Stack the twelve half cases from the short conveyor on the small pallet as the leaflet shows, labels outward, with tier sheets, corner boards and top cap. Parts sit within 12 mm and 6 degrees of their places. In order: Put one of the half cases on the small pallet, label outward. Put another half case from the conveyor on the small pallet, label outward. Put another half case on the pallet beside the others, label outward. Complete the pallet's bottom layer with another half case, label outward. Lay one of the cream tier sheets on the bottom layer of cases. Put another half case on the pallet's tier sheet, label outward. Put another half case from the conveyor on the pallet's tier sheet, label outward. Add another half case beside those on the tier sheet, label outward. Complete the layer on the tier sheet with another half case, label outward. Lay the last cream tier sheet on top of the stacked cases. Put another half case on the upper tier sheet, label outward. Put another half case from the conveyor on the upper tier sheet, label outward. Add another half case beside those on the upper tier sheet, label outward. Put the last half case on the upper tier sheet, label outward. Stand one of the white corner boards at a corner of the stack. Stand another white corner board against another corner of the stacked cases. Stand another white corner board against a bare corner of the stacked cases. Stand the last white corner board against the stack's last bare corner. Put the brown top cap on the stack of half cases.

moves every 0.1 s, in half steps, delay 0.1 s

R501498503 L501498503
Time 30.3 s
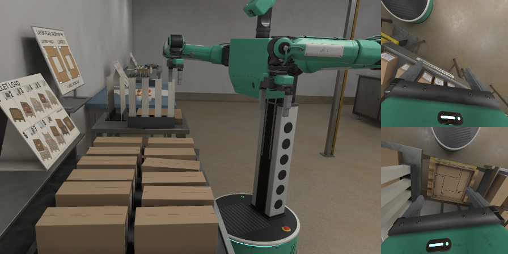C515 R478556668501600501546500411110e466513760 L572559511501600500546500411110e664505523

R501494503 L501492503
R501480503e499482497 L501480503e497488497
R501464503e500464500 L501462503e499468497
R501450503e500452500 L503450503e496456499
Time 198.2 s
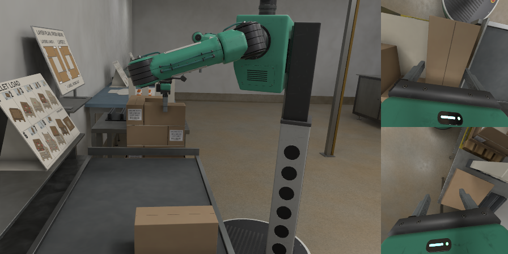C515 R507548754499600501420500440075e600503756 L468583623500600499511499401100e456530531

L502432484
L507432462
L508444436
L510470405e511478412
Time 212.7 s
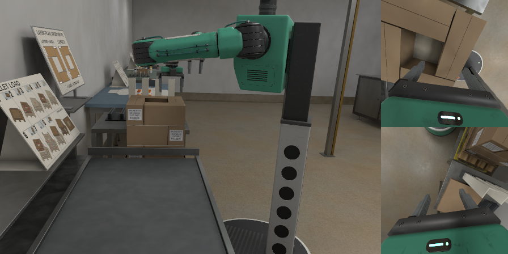C515 R506548733500600500420500440075e596504756 L471565648499600500596501530100e453513556

R500498446498498499500 L433500386498450499500e496496385
R501498455 L437500387500450500500
R500498461e481500499 L435498388500450500500
R500498468e479494498 L433500386500450500500
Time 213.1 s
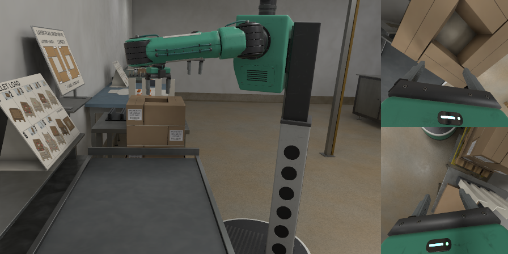C515 R505548722500600500421500439075e592505756 L457566624500600500578500562100e452512531

R500498474 L433500386500450500500
R499498480 L434502384498450499500
R500496485 L435498388498450499500
L435500388500450500500
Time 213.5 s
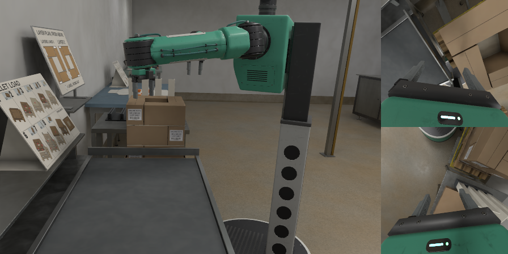C515 R505548717500600500421500439075e589504756 L443566600500600500550500586100e457512508

L436500389500450500500
L439498392499454502500e532486435
L445500401499458502500
L458498427500468500500
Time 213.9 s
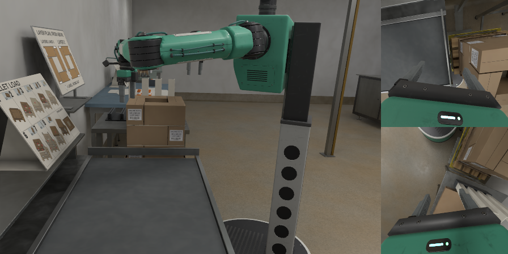C515 R505548716500600500421500439075e589504756 L427566574500600500513500599100e467510488

L473498453500478500500
L487498478
hold
hold
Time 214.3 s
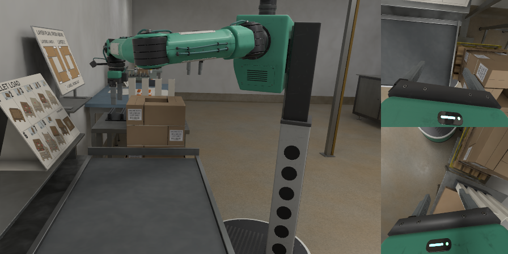C515 R505548716500600500421500439075e589504756 L422566565500600500499500600100e469509484

hold
hold
hold
R502500501 L503500503
hold
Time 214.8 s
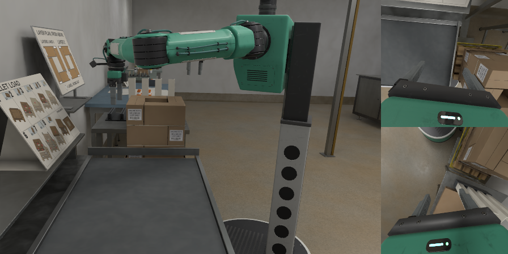C515 R505548716500600500421500439075e589504756 L422566565500600500499500600100e469509485

hold
R503498499
hold
B501499501
B504492510
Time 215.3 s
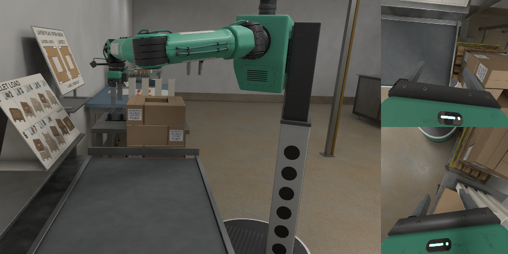C515 R505548716500600500421500438075e589504756 L422566566500600500499500600100e468509485

B511480527
B520467545
B526459556
B526457558
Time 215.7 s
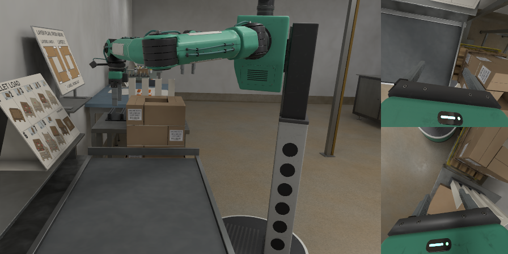C515 R492548718500600500427500431075e575504764 L424566560500600500490500599100e475510485

B523462552
B517471540
B509485522
hold
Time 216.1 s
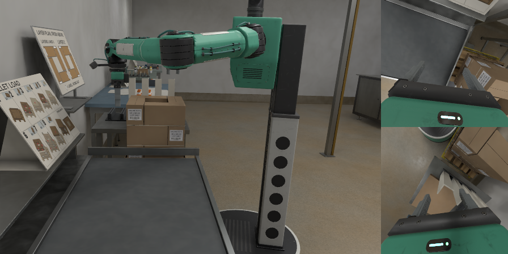C515 R472549722500600499437500422075e546504778 L425566556500600499477501597100e489509487

hold
hold
hold
hold
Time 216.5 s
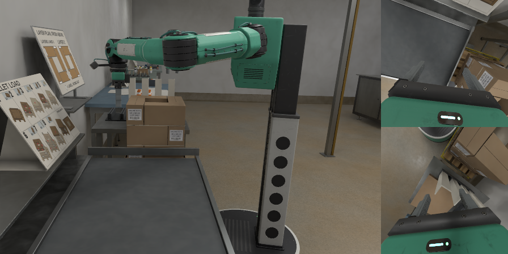C515 R472548720500600500438500422075e544504779 L426566555500600500476500597100e490509487

hold
hold
hold
hold
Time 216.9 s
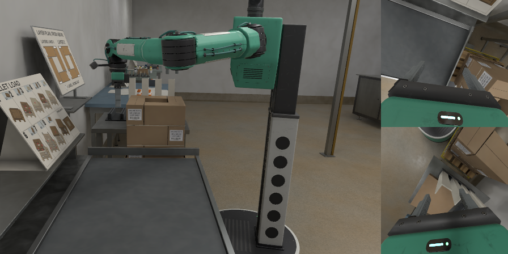C515 R471549721500600500438500422075e544504779 L426566555500600500476500597100e490509487

hold
R501508503
R503518503
R504532506503500499500
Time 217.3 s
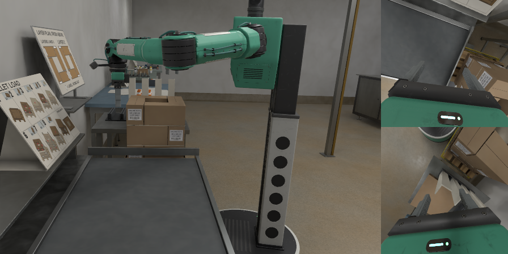C515 R471550721500600500438500422075e544505779 L426566555500600500476500597100e490509487

R504542506
R502544505
R501540503500502500500
R502530501
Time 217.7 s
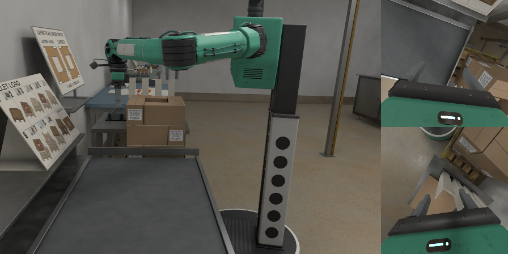C515 R472560722501600501437501422075e545508779 L426566555500600500476500597100e490509487

R502518501
hold
R503500499
R503498499500500500475
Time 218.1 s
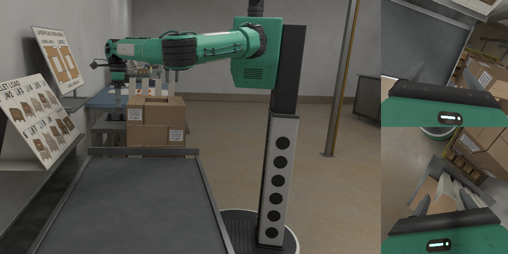C515 R472562722501600501437501422075e545509779 L426566555500600500476500597100e490509487

hold
hold
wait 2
R501498498500500500493
R501498498500500500504
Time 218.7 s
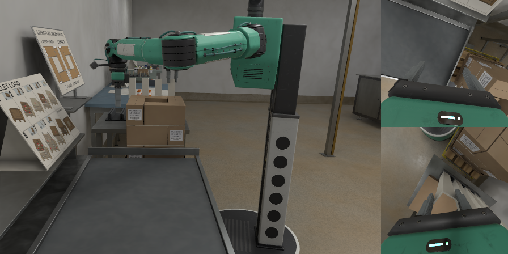C515 R472562722501600501437501422056e545509779 L426566555500600500476500597100e490509487

hold
hold
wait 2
R502480501
R502456501
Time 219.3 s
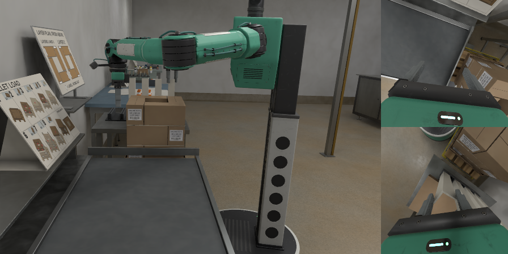C515 R472562722501600501437501422056e545509779 L426566555500600500476500597100e490509487

R504420500
R506394496
R513388490e487464499
R528404479
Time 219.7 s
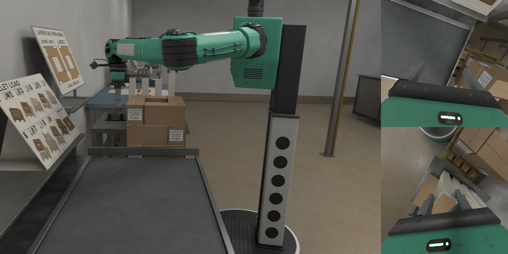C515 R472544722501600501437501422056e544505779 L426566555500600500476500597100e490509487

R553444459
R577482440
R593512427
R598524416
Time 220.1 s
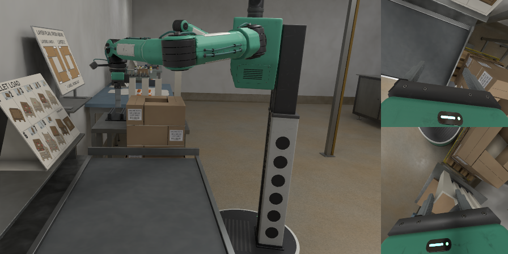C515 R487535710501600501437501422056e545500779 L426566555500600500476500597100e490510487

R584530402
R565532390498498499500
R540534378e389514450
R524534370e365514427
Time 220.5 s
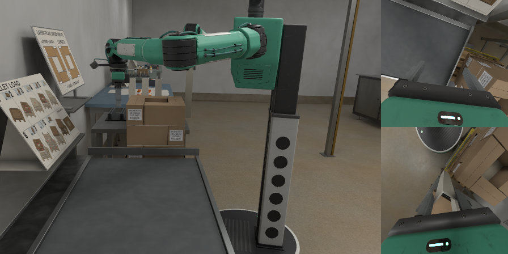C515 R500541692501600501438501422056e537502777 L426566555500600500476500597100e490510487

R515532364
R514532366
R516532367
R516532367
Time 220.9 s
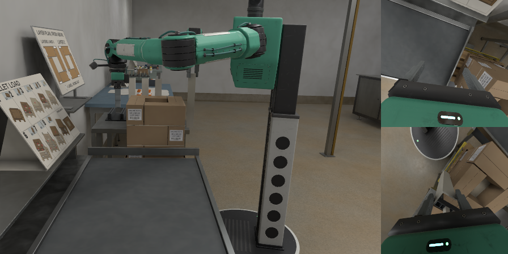C515 R503548660501600501438502422056e501507751 L426567555500600500476500597100e490510487

R515534364
R512532365
R509534368
R505536373
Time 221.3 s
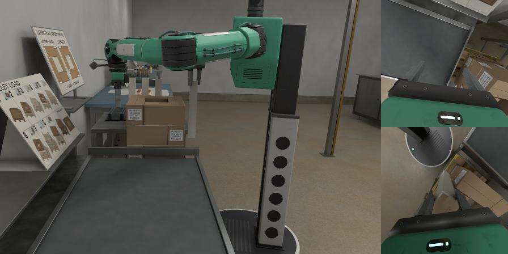C515 R505556632501600501438502422056e483512720 L426566555500600500476500597100e490510487

R489542392
R474548414
R463548453
R463540490
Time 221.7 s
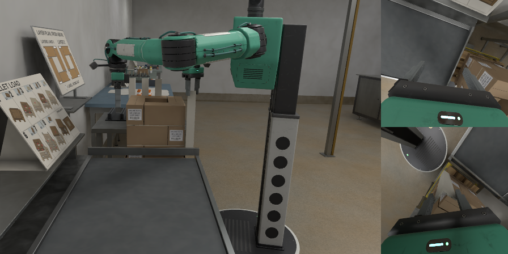C515 R502564614501600501438502422056e479517704 L426566555500600500476500597100e490510487

R470530512
R483516515
R494506509
hold
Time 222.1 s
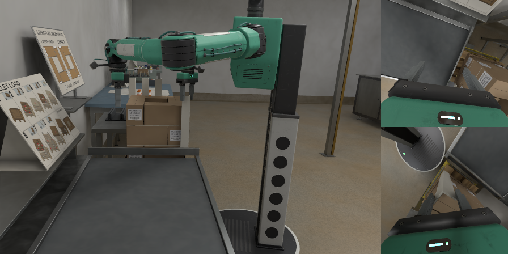C515 R496570615501600500438501422056e480520706 L426566555500600500476500597100e490510487

hold
hold
hold
hold
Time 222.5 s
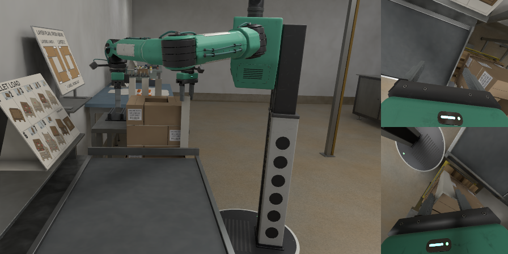C515 R496570615501600501438501422056e480520706 L426566555500600500476500597100e490510487

R501498503
R500498504
hold
hold
hold
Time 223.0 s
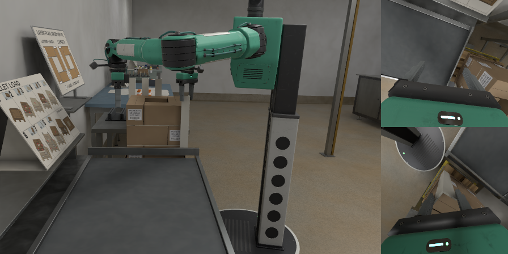C515 R495570616501600501438501422056e480520707 L426566555500600500476500597100e490510487

R499500504
R493504508501500503500e500492506
R489510511503502503500
R487514510503502503500
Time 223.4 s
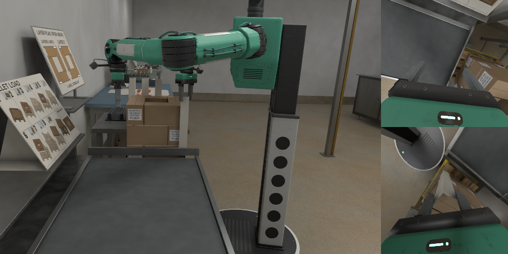C515 R494571617500600501438501422056e480519708 L426566555500600500476500597100e490510487

R493520508501500503500
R496526505
R499530504
R499532502
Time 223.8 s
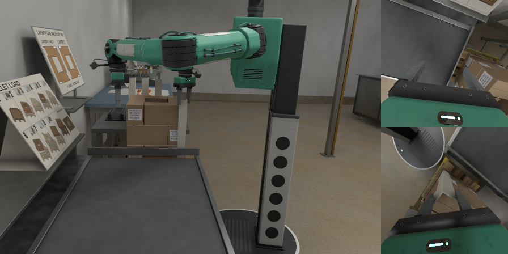C515 R492576618499600502437501422056e480521709 L426566555500600500476500597100e490510487

R499530502
R501530503497500501500
R501524503
R501516503
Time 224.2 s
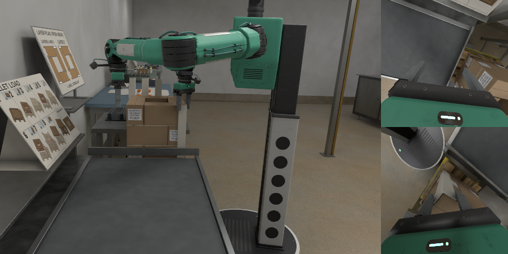C515 R492583618499600501437501422056e482525709 L426566555500600500476500597100e490510487

R499506502
hold
hold
hold
R501502503498502499519
